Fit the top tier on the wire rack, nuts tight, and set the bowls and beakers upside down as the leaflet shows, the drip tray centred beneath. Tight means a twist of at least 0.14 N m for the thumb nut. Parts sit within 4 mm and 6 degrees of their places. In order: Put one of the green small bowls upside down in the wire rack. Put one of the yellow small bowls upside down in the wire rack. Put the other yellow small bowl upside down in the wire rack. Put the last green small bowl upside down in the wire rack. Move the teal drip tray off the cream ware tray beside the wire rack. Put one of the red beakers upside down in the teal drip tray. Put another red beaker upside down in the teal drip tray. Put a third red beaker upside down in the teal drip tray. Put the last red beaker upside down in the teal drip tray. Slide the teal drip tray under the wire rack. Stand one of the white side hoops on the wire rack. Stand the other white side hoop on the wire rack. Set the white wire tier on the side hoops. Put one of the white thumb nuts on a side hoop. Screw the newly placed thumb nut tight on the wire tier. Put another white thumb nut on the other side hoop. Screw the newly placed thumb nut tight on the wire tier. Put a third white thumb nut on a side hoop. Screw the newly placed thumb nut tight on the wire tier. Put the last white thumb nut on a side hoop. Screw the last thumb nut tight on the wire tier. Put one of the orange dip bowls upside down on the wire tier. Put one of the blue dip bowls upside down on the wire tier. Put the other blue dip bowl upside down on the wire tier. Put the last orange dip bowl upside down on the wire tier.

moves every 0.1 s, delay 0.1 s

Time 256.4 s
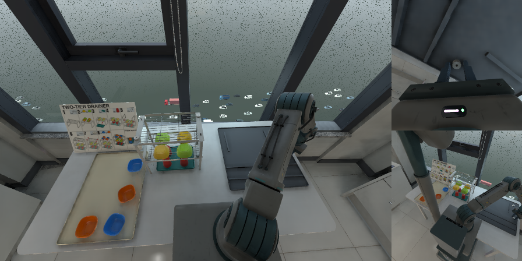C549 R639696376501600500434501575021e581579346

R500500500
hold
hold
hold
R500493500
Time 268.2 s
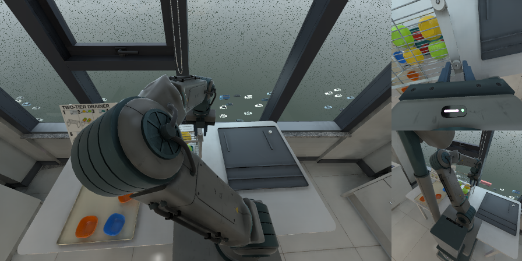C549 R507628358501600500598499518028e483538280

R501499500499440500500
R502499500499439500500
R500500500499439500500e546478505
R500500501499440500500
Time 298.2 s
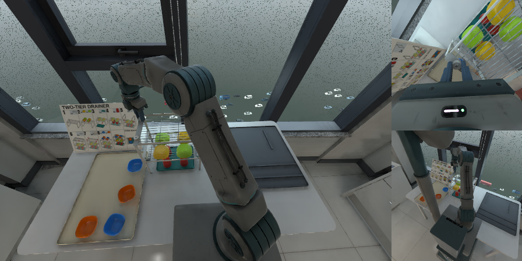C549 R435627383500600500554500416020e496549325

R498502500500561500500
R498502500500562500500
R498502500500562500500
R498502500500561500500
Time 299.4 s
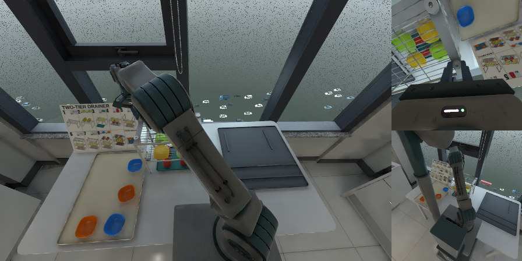C549 R435627383500600500410500543020e482550313

R498501500501561500500
R498501500501561500500
R498502500500561500500
R498502499500561500500
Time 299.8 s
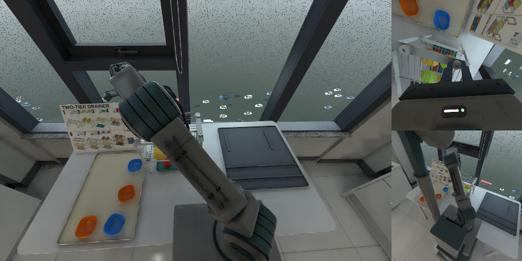C549 R435627383500600500476500597020e478552310

R498502499501562500500
R498502499501562500500
R498502499500559500500e486509491
R498502499500545500500
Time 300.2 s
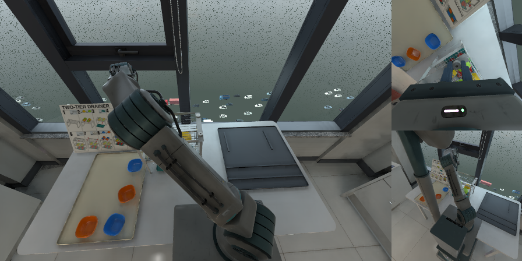C549 R435627383501600500567500574020e473555306

R498502499501529500500
R498502499501522500500
R498502499500521500500e493506495
R499503499500521500500e480518489
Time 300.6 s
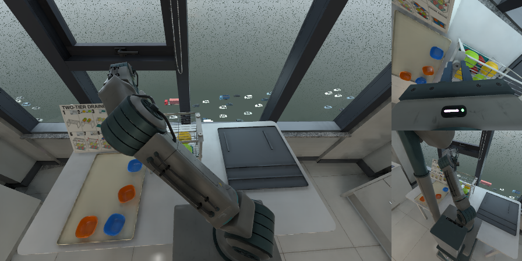C549 R435627384500600500586499552020e470557305

R499503498500519500500e467532483
R498503498500512500500e474528487
hold
hold
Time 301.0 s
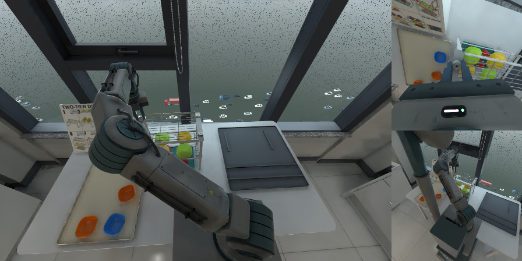C549 R435626384500600501594500535020e461565300

hold
R499503499500500499510
R499503499500500500508
R499502499500500500500
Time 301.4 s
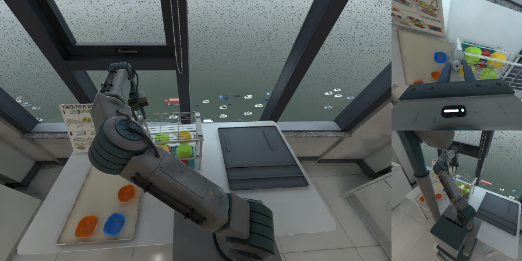C549 R435627383500600500594500535028e461565300

hold
R500499500500486500500
R500500500500463500500
R500499501500446500500
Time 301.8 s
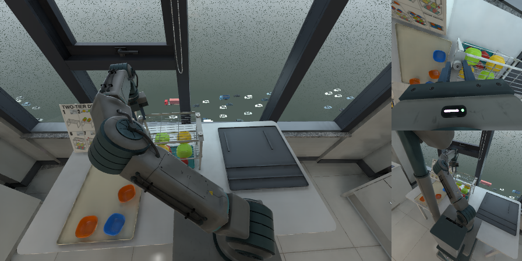C549 R434627383500600501576499565028e462564300

R501499500500440500500e509489505
R500499501499439500500
R500499500499439500500
R501499501500440500500
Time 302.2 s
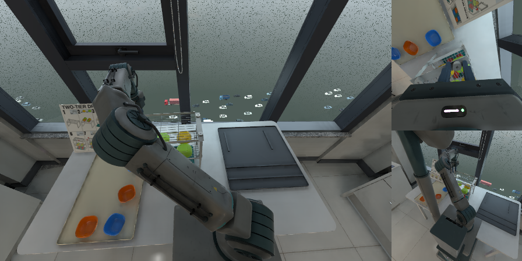C549 R434627383501600501507499600028e467559303

R501500500500440500500e510490505
R500500500499439500500
R500500500499439500500
R501499500499440500500
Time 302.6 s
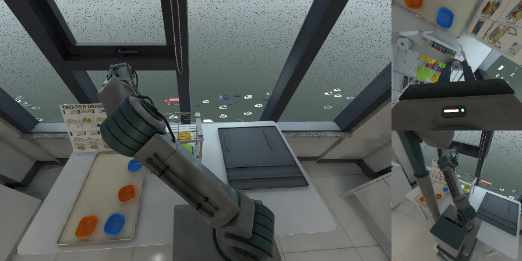C549 R434627383500600501419500559028e472555306

R501499500500440500500e510493506
R500499500500439500500
R500500500499439500500
R501500500499439500500
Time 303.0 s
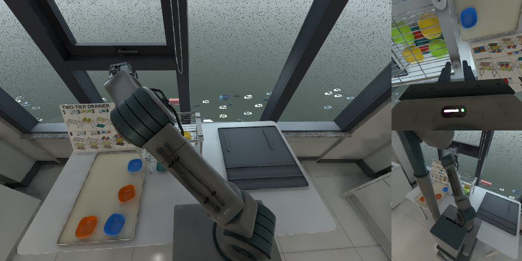C549 R434627383500600501401501485028e477552309

R501500501500440500500
R500500500500440500500e509496507
R500499500500439500500
R500499500499439500500
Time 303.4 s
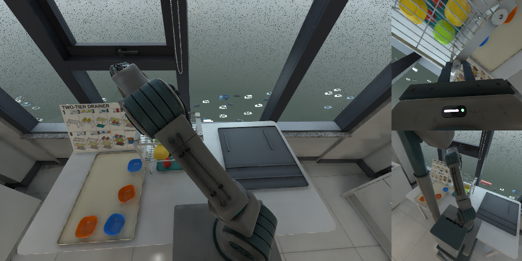C549 R434627383500600501450501413028e482550312

R501499500499440500500
R501500500500440500500
R500500500500439500500e509498506
R500500500500439500500
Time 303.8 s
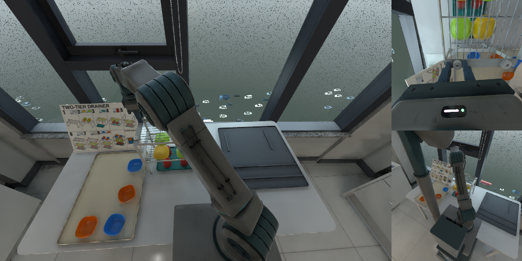C549 R434627383500600501537500407028e487549316

R500500500500439500500
R501500501500440500500
R501499501500440500500
R500500500500439500500e509500508
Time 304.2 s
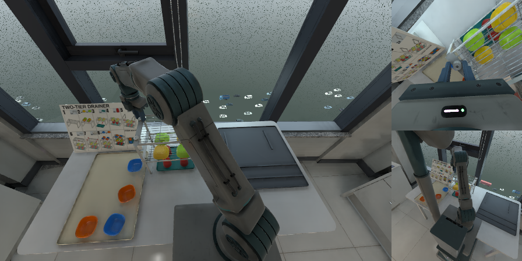C549 R434627383501600501598500481028e491548320

R500500500500439500500
R501500500500453500500
R501500500499477500500
hold
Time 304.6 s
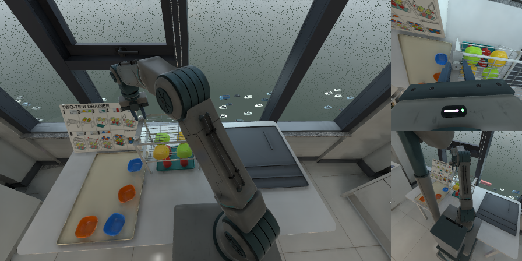C549 R434627383501600501594499535028e494548323

hold
hold
R501500500500500500472
R500500500
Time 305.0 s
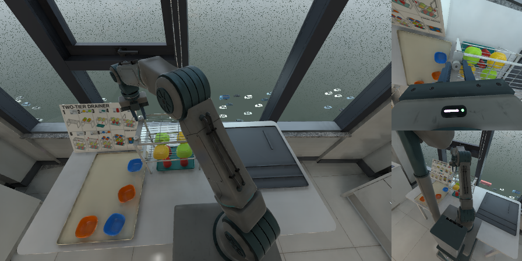C549 R434627383500600500594499535020e494549323

hold
hold
R500500500500513500500
R500500500501537500500
R500500500501555500500e489498489
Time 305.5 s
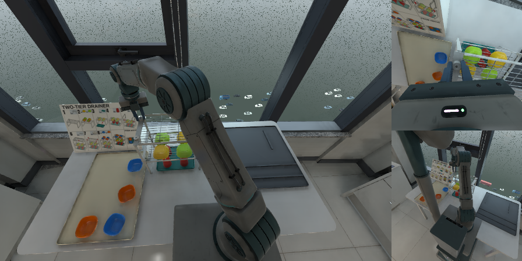C549 R434627383500600500599500511020e493548322

R500500500500560500500
R500500500500560500500
R500500500500560500500
R499500501500561500500
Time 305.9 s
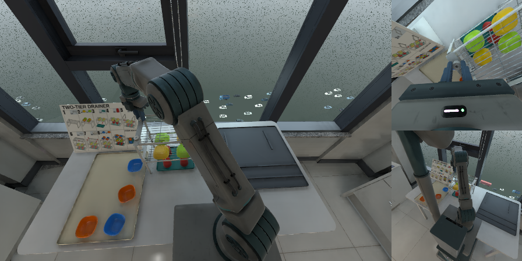C549 R435627383500600500571500430020e489548318

R499500501501561500500e487503490
R499500501501561500500
R499500500500561500500
R499500500500560500500
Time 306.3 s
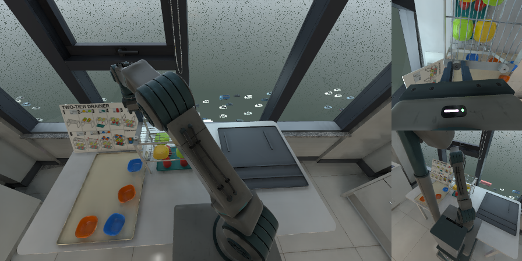C549 R435627383500600501500501400020e484549314

R499500501501560500500
R499500501501561500500e486505490
R500500501500561500500
R500500501500561500500
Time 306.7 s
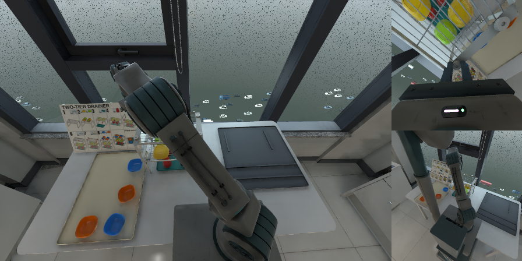C549 R435627383500600500422501437020e479551311

R500500501501560500500
R500500500501560500500
R500500500501561500500e486507491
R501500500500561500500
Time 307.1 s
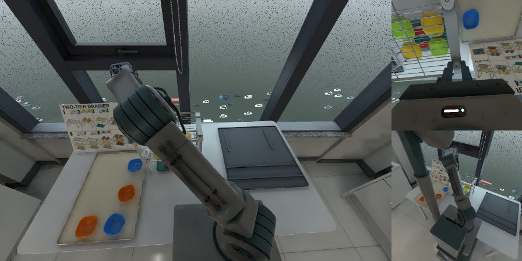C549 R435627383500600501405500532020e475554307

R501500500500561500500
R501500500500561500500
R501500500501561499500e486511492
R501501499501560499500
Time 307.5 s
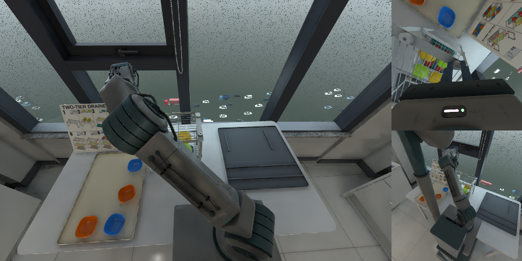C549 R435627384500600500456499590020e470557304

R501501499500560499500
R501501499500561500500e488512494
R501501499500561500500
R501501499501561500500
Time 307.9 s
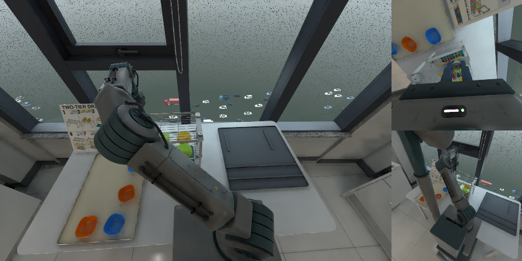C549 R435627384500600501553500585020e465562302

R501501499500561499500
R501501499500547499500e490511496
R501501499500523499500
hold
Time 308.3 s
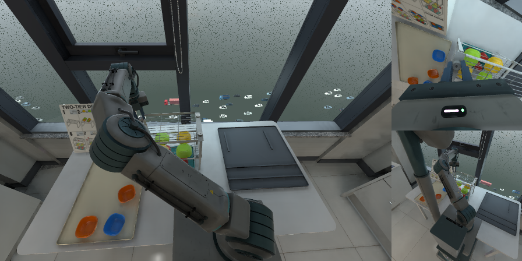C549 R435627384500600501593500536020e461566300

hold
R501501499500500500510
R501501499500500500508
hold
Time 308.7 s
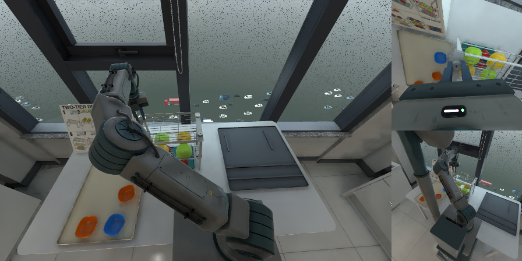C549 R435627384500600501594500534027e461566300

hold
R500500500500495499500
R500500500500475500500
R501499501500453500500
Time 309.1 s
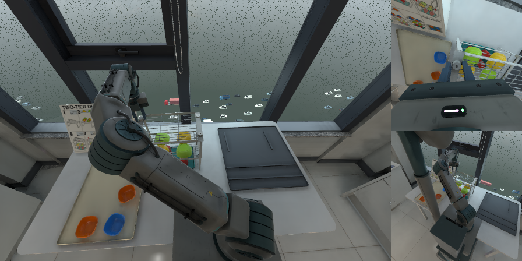C549 R435628383500600501587499549028e462565301

R501499501500442500500e510490504
R500499500499439500500
R500500499499439500500
R501499500500439500500
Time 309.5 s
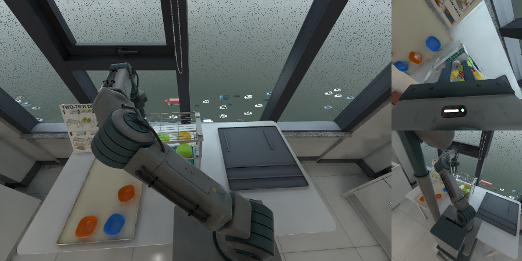C549 R435627384501600500529499596028e467560303

R501499501500439500500e510490505
R500500501499440500500
R500500500499440500500
R501499500499439500500
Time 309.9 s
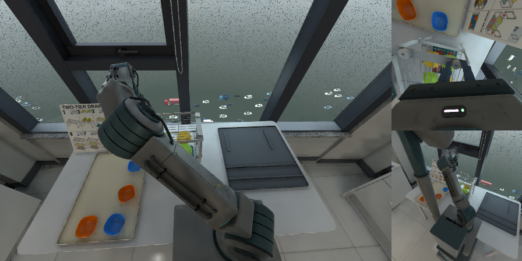C549 R435628384501600501435500576028e471556305

R501499500500439500500e511492506
R500500500500440500500
R500500500499440500500
R501499500499439500500
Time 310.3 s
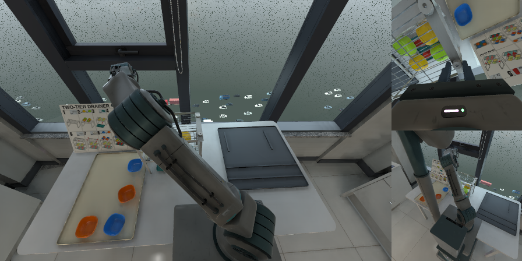C549 R435627384500600501400500508028e477553309

R501499501500439500500e510495507
R500499500500439500500
R500500500500440500500
R501500501499440500500
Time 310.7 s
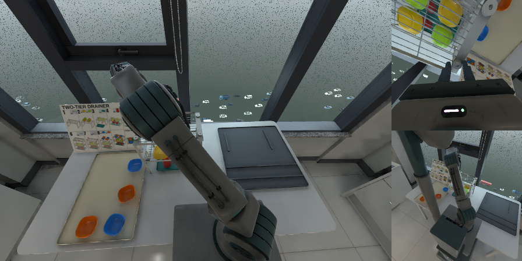C549 R435627384500600501432501426028e482550312

R501500500499439500500
R500500500500439500500e509497507
R500500500500440500500
R500499500500440500500
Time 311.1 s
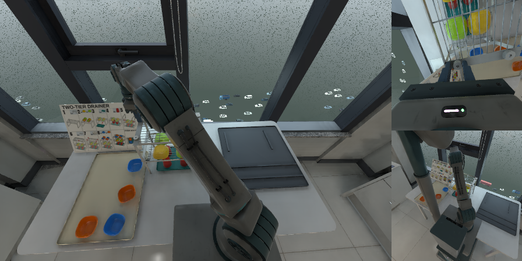C549 R435627384500600501515501401028e486549316

R501499501500439500500
R501499500500439500500
R501500499500440500500e509499507
R500500500500440500500
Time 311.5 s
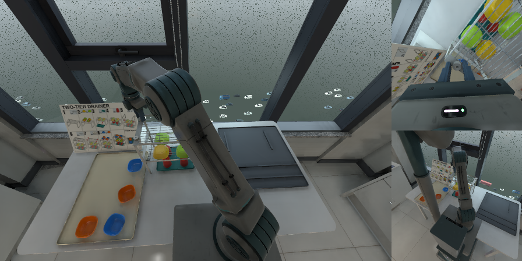C549 R435627384500600501587500450028e491548319

R500500500499439500500
R501500501499443500500
R501500501500464500500
hold
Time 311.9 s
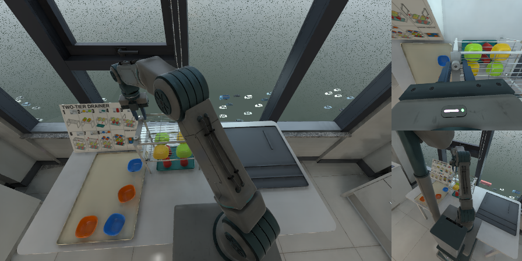C549 R435627384501600501595499531028e494549323

R500500499
hold
R500500500500500501473
hold
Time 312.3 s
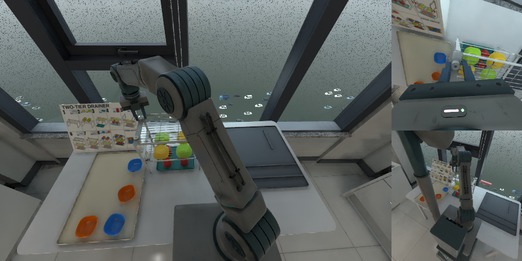C549 R435627384501600501594499535028e495548323

R501500500500500500500
hold
R501500500500504500500
R501500500500525500500
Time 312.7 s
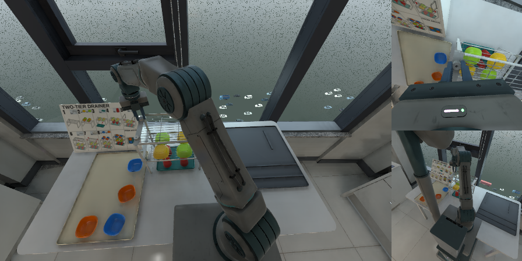C549 R435627384500600501594500533020e495548323

R501500500500548500500e490499491
R501500500500559500500
R501500500500560500500
R500500500500560500500
